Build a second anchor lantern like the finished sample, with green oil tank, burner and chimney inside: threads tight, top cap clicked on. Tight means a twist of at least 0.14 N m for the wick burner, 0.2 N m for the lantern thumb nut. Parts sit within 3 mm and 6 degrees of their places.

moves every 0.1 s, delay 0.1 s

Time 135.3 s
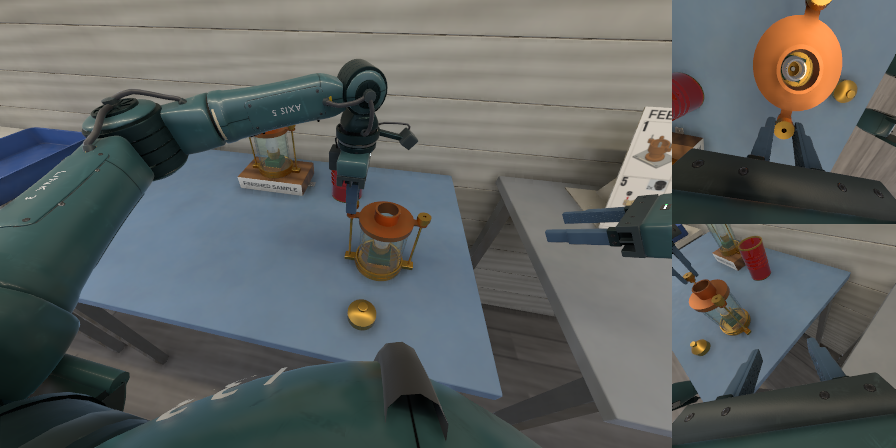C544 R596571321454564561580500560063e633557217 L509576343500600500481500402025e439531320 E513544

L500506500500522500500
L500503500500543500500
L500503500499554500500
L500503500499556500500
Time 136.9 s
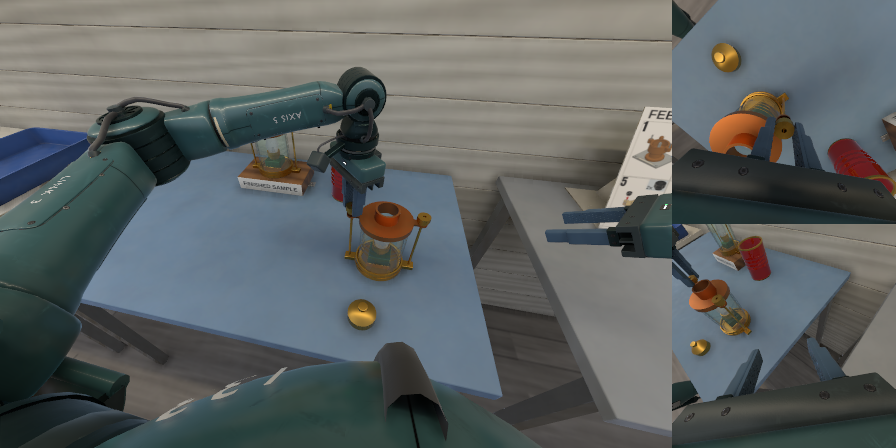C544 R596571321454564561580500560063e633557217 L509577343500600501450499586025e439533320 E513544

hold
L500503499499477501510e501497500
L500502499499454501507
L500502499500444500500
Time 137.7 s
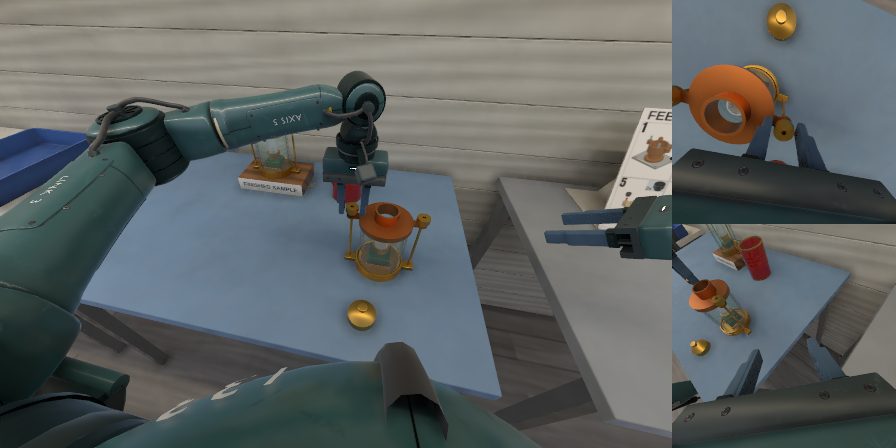C544 R596571321454564561580500560063e632557217 L509579342500600500400500502032e438533320 E513544

L500499501500444500500
L500499500500444500500
L500500500501444501500
L500500500501444501500
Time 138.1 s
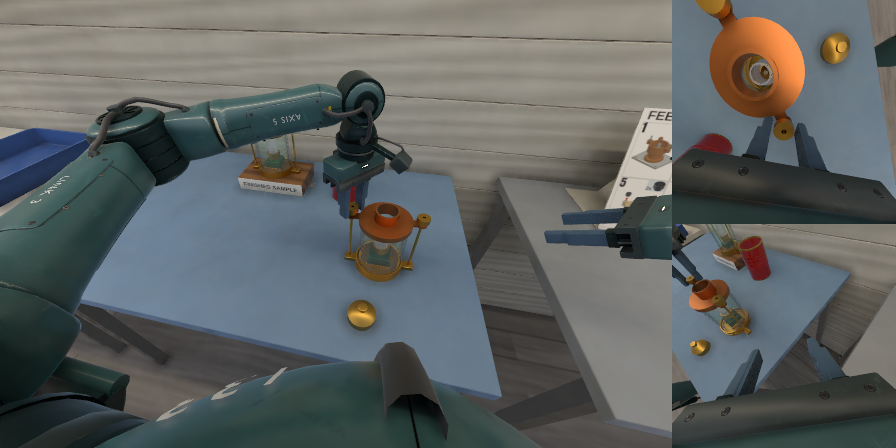C544 R596571321454564561580500560063e633557217 L509578343500600500430500428032e438533320 E513544

L500500500501444500500
L500499500500444500500
L500500500500444500500
L500500500501444500500
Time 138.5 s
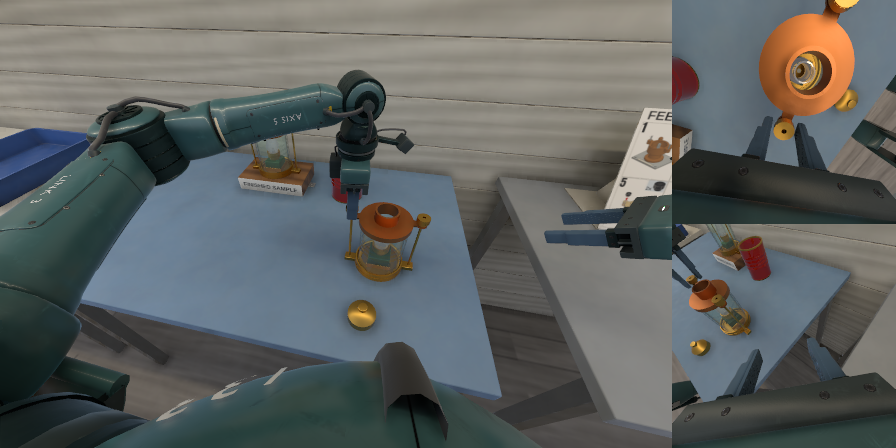C544 R596571321454564561580500560063e633557217 L509578343500600500505500400032e439533320 E513544

L500500500501444500500
L500500500500444500500
L500500500500444500500
L500500500500444500500e500496500
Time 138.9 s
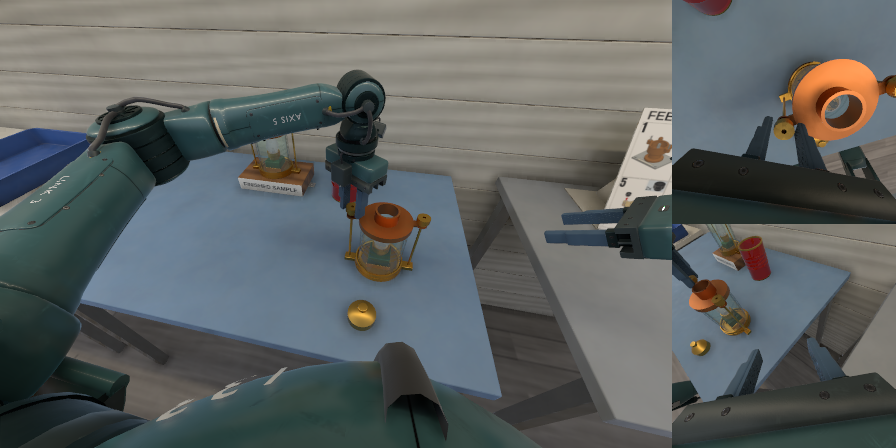C544 R596571321454564561580500560063e632557217 L509578343500600500576500435032e438533320 E513544

L500500500501444501500
L500499500501444501500
L500500500500444500500
L500500500500444500500
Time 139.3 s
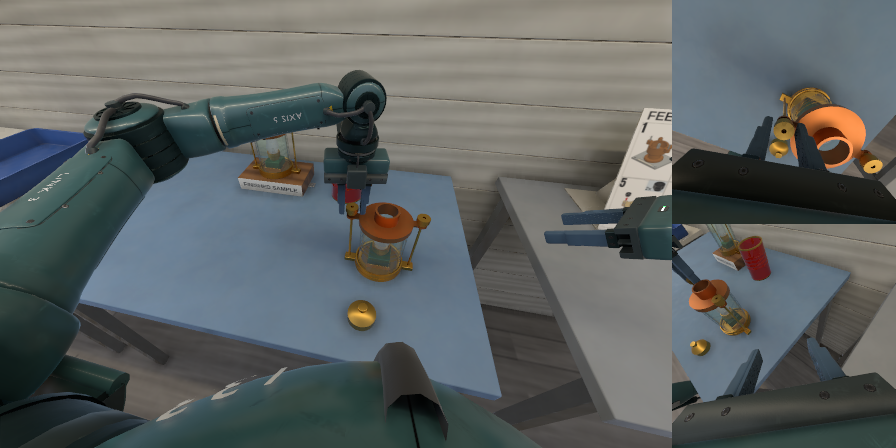C544 R596571321454564561580500560063e632557217 L509578343499600501599500511032e439532320 E513544

L500500500500444500500
L500500499501444500500
L500500500501444500500
L500500500500444500500
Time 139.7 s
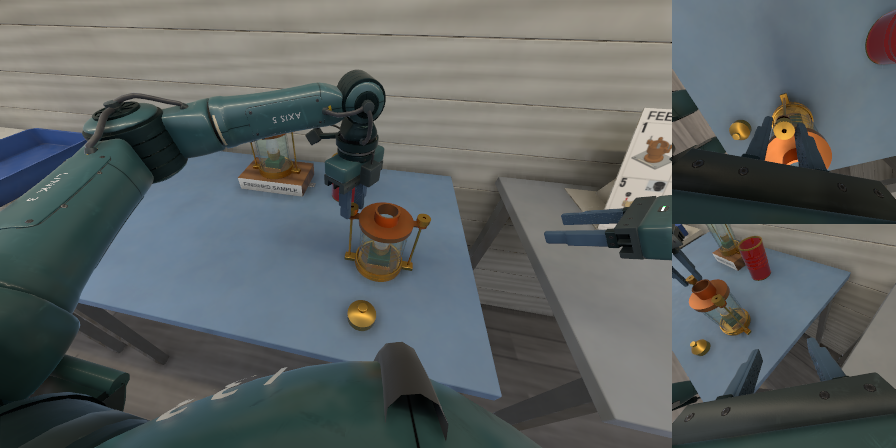C544 R596571321454564561580500560063e632557217 L509578342500600501560499580032e438532320 E513544

L500500500500451500486
L500500500500489500500
L500500500500531500500
L500500500499552500500
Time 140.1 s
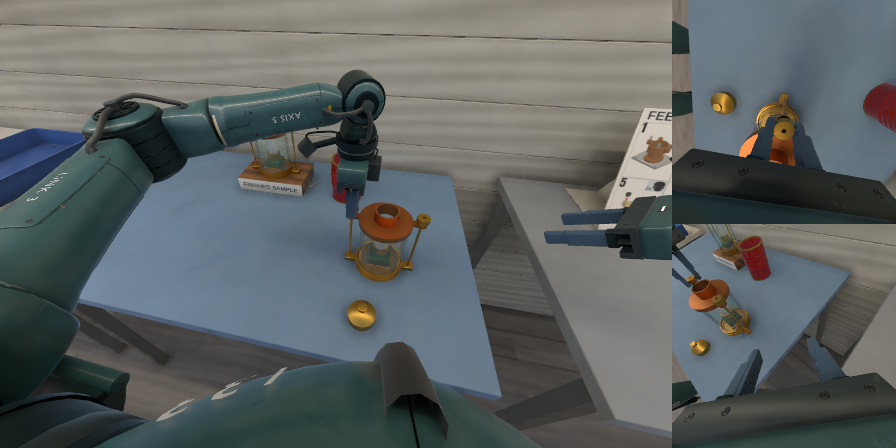C544 R596571321454564561580500560063e632557217 L509578343500600501525499597025e438532320 E513544

L500500500499556500492
L500500500500556500500
L500500500500556500500
L500500500499556500500
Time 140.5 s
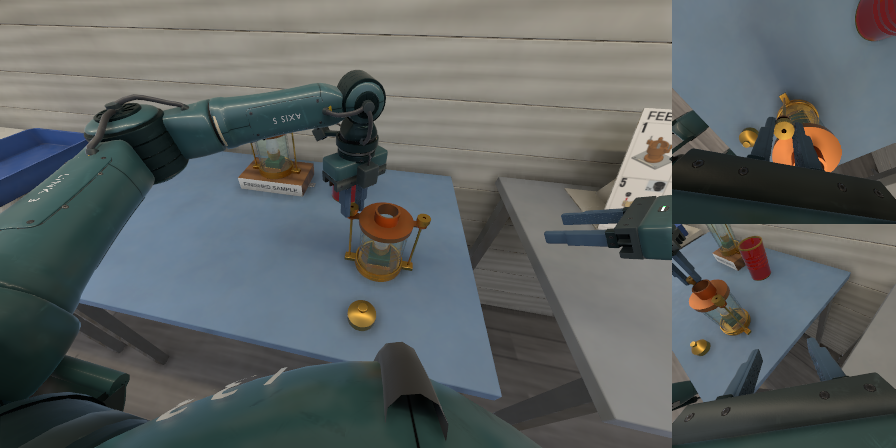C544 R596571321454564561580500560063e632557217 L509578343500600501587500549025e438532320 E513544

L500500500499556500500
L500500500500556500500
L500500500500556500500
L500500500499557500500
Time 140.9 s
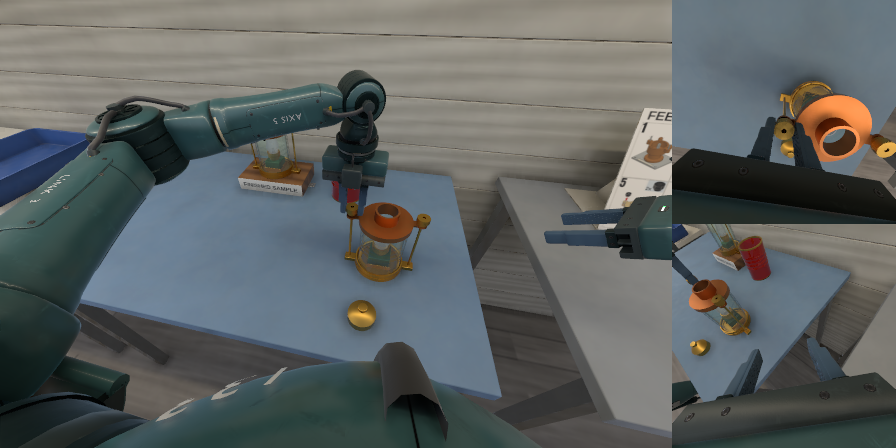C544 R596571321454564561580500560063e632557217 L509578343500600501595500470025e439533320 E513544

L500500500499557500500
L500500500499556500500
L500500500499556499500
L500500500499556499500
